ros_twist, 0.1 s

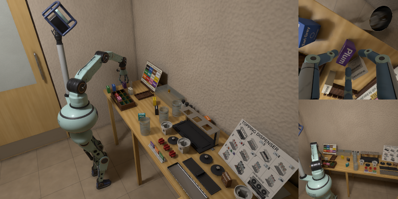R 539 383 76, 0 -1 -100, 100 -3 0, 58, tips 0 -37 147, 32 18 147, -32 19 146. Base. Camera -160 -1641 1130, 38 76 -53, 88 -47 -5

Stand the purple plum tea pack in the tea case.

twist: {linear: {x: -0.001, y: 0.000, z: -0.045}, angular: {x: 0.00, y: 0.00, z: 0.00}}
gripper: {position: 0.060}
thumb: {thumb_x: 0.000, thumb_y: 0.000, thumb_z: 0.000}
index: {index_x: 0.000, index_y: 0.000, index_z: 0.000}
middle: {middle_x: 0.000, middle_y: 0.000, middle_z: 0.000}
cmd_vel: {linear: {x: 0.000, y: 0.000}, angular: {z: 0.00}}
